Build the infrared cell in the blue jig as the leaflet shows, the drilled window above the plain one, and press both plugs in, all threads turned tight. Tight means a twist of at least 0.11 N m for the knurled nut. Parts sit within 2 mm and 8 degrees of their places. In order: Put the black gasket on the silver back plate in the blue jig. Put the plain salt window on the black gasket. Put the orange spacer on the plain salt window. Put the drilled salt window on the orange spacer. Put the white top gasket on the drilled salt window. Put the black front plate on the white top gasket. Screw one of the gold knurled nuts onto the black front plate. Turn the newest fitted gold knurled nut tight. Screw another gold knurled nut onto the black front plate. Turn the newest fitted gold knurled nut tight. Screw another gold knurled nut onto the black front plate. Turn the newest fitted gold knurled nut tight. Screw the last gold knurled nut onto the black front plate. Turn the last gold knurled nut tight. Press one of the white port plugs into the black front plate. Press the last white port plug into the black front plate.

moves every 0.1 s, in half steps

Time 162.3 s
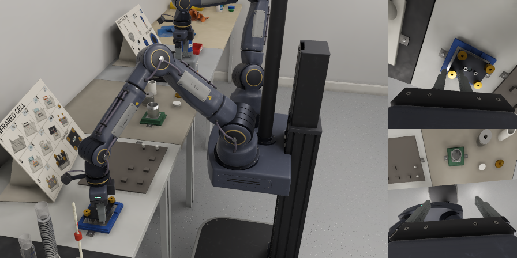C530 R490650650500600500519500598110e565585673 L434717492500600500474500597028e473609539

L503498501500390500484e479524541
L503498501500428500500
L501498502500472500500
hold
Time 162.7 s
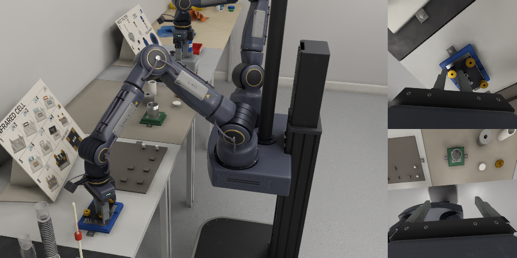C530 R490650650500600500519500598110e565585673 L434716492500600500436500577023e471613545

hold
L503500501
hold
hold
L503500501500546500490
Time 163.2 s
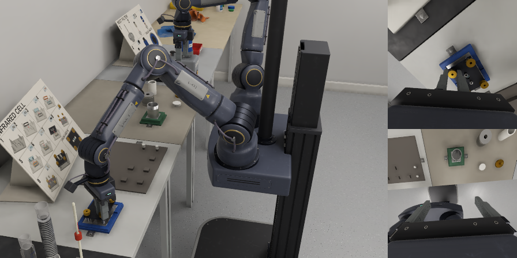C530 R490650650500600500519500598110e565585673 L434716492500600500438500579019e471612545

L502500499500592500500
L502500499500616500500
L502500499500620500500
L502500499501622502500
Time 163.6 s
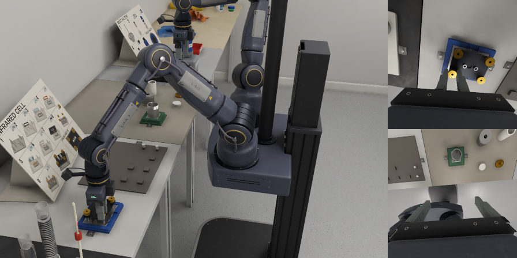C530 R490650650500600500519500598110e565585673 L434716492500600500514500599019e474609538

L500500500501618502500
L500500500501620502500
L500500500500618500500
L500500500500618500500
